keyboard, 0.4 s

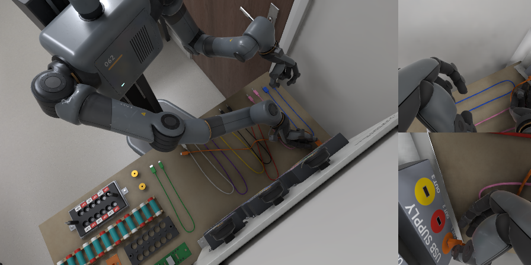R 342 855 252, 97 3 -26, -5 100 -7, 26, tips 17 26 123, 26 72 126, 6 66 124, -13 40 68. L 237 763 432, 1 80 -60, -87 -28 -40, 15, tips 17 -24 107, 26 -68 109, 6 -44 75, -13 -40 67. Base. Camera 911, -7 94 33, 100 8 0

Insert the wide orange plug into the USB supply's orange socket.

R> a68 r7 w3 i3 q8 x1 index 0 -4 -1 ring 0 0 -1 L> a74 f55 s18 i16 e3 l4
